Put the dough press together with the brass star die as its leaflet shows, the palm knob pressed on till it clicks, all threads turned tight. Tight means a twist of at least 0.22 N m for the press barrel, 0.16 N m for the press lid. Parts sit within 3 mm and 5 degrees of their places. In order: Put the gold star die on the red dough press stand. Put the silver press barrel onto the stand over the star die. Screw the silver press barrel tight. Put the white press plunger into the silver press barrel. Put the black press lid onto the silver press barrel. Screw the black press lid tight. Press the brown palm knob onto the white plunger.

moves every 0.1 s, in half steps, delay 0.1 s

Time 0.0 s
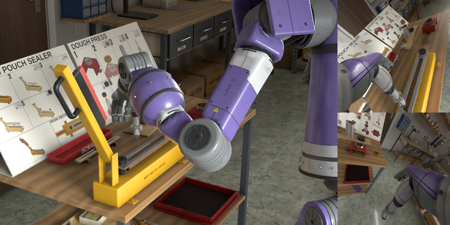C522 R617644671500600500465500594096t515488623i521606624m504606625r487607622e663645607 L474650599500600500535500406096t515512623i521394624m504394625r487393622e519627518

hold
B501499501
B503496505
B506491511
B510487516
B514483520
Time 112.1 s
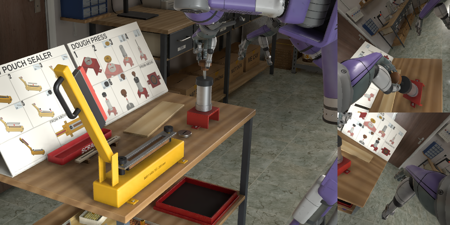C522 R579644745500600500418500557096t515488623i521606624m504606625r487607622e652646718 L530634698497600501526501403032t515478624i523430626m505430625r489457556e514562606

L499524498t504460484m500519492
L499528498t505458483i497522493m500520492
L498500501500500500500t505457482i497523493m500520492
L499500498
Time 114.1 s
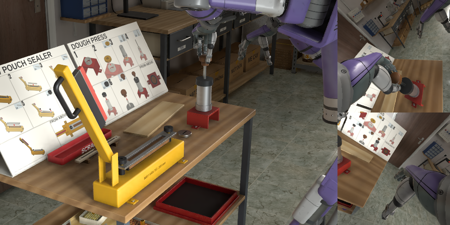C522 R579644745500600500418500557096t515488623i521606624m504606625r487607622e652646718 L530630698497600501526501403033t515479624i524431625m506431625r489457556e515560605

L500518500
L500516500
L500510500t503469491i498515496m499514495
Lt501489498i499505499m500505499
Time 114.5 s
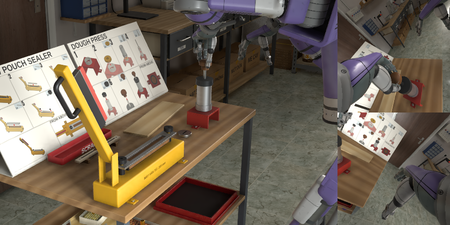C522 R579644745500600500418500557096t515488623i521606624m504606625r487607622e652646718 L530633699497600500526501403033t515479624i524431625m506431625r489457556e514563606

Lt500501500i500499500m500499500
L500498500t500501500i500499500
L500496500t500501500i500498500m500498500
L500492500t500501500i500498500m500498500
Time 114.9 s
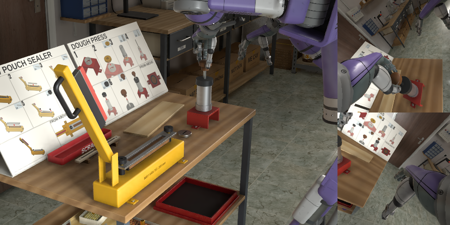C522 R579644745500600500418500557096t515488623i521606624m504606625r487607622e652646718 L530633699497600501526501403037t515481625i525429626m506429625r489457556e514563606

L502486499t500505500i500495500m500495500r500501502e503484501
L501476497t500508500i499490500m500490500r500501505
L499468494m500492500r501501505
L495462476499500498500t500503500r501501506
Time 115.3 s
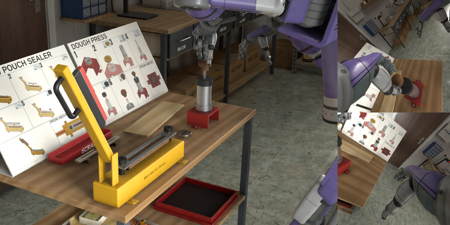C522 R579644745500600500418500557096t515488623i521606624m504606625r487607622e653645718 L530629698497600501526501403051t515487625i524421626m506421626r489458559e515560606

L494456459t500500499i500499500r500501505
L489454439499500498500t500505500i500495500m500495500r500501504
L488460426t500502500i500498500m500497500
L489470424498500496500t500506500i500493500m500493500r500500501
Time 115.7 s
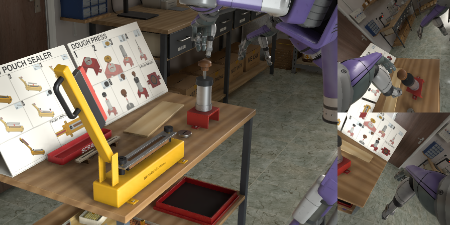C522 R579644745500600500418500557096t515488623i521606624m504606625r487607622e653645718 L529620688498600501526501403060t515491625i524416626m506416625r490460565e518557594

L489480428
L490494441t500504500
L494508454
L496514473
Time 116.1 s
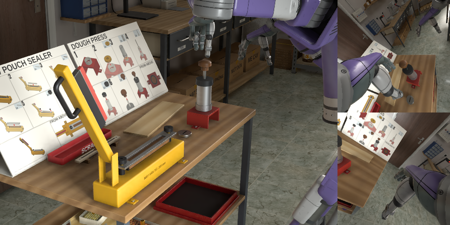C522 R579644745500600500418500557096t515488623i521606624m504606625r487607622e653645718 L527617674500600500526500403070t515495624i524411626m506411625r490460566e525560577

L497516488
L498514496
hold
hold
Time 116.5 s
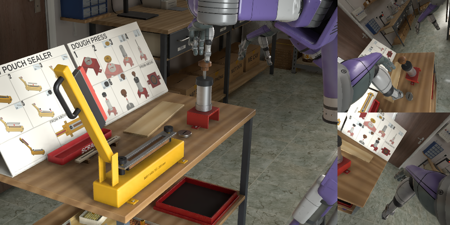C522 R579644745500600500418500557096t515488623i521606624m504606625r487607622e653645718 L526620671500600500526500403070t515496625i524411626m506411625r490460566e528562573

L500502500
hold
hold
hold
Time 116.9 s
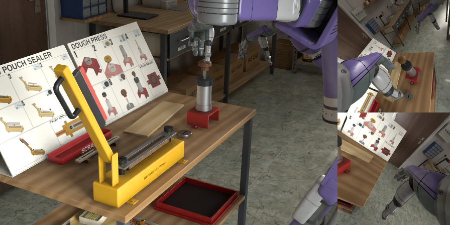C522 R579644745500600500418500557096t515488623i521606624m504606625r487607622e653645718 L526620671500600500526500403070t515496625i524411626m506411625r490460566e527563573

hold
hold
hold
hold
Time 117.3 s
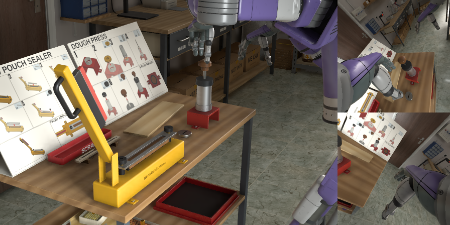C522 R579644745500600500418500557096t515488623i521606624m504606625r487607622e653645718 L526620671500600500526500403070t515496625i524411626m506411625r490460566e527563573

hold
hold
hold
hold
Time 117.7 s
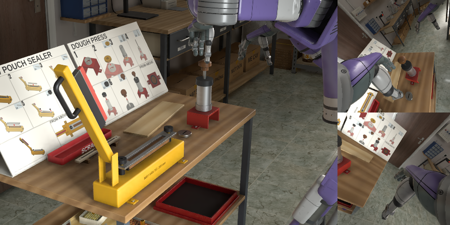C522 R579644745500600500418500557096t515488623i521606624m504606625r487607622e653645718 L526620671500600500526500403070t515496625i524411626m506411625r490460566e527563573

done
